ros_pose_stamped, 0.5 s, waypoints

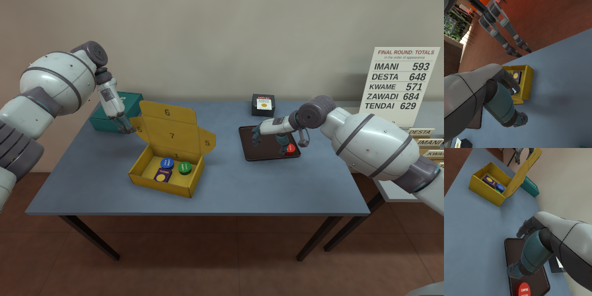R 668 -299 138, 13 -11 -99, 63 78 0, 81, tips 21 7 153, 30 108 155, 5 108 155. L 848 250 196, 28 -13 -95, 92 32 23, 64, tips 21 -16 153, 30 -101 155, 6 -100 155. Base. Head -10 47. Camera 131 -14 750, 67 -12 -73, -17 -98 0
right_pose: {position: {x: 0.6681, y: -0.2992, z: 0.1380}, orientation: {x: 0.331, y: 0.940, z: -0.030, w: 0.078}}
right_gripper: {position: 0.0807}
right_thumb: {thumb_x: 0.0212, thumb_y: 0.0072, thumb_z: 0.1532}
right_index: {index_x: 0.0301, index_y: 0.1084, index_z: 0.1546}
right_middle: {middle_x: 0.0053, middle_y: 0.1083, middle_z: 0.1546}
left_pose: {position: {x: 0.8482, y: 0.2498, z: 0.1959}, orientation: {x: 0.584, y: 0.796, z: 0.031, w: 0.155}}
left_gripper: {position: 0.0641}
left_thumb: {thumb_x: 0.0209, thumb_y: -0.0159, thumb_z: 0.1534}
left_index: {index_x: 0.0303, index_y: -0.1007, index_z: 0.1550}
left_middle: {middle_x: 0.0062, middle_y: -0.1003, middle_z: 0.1549}
base: {forward: 0.0000, left: 0.0000, turn_left: 0.000}
head: {pan: -0.175, tilt: 0.821}

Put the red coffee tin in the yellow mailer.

right_pose: {position: {x: 0.7361, y: -0.4676, z: 0.1137}, orientation: {x: 0.383, y: 0.919, z: -0.038, w: 0.080}}
right_gripper: {position: 0.0802}
right_thumb: {thumb_x: 0.0209, thumb_y: 0.0077, thumb_z: 0.1531}
right_index: {index_x: 0.0301, index_y: 0.1086, index_z: 0.1546}
right_middle: {middle_x: 0.0053, middle_y: 0.1085, middle_z: 0.1546}
left_pose: {position: {x: 0.8483, y: 0.2499, z: 0.1954}, orientation: {x: 0.584, y: 0.796, z: 0.031, w: 0.154}}
left_gripper: {position: 0.0643}
left_thumb: {thumb_x: 0.0210, thumb_y: -0.0157, thumb_z: 0.1534}
left_index: {index_x: 0.0303, index_y: -0.1008, index_z: 0.1550}
left_middle: {middle_x: 0.0062, middle_y: -0.0997, middle_z: 0.1550}
base: {forward: 0.0000, left: 0.0002, turn_left: 0.000}
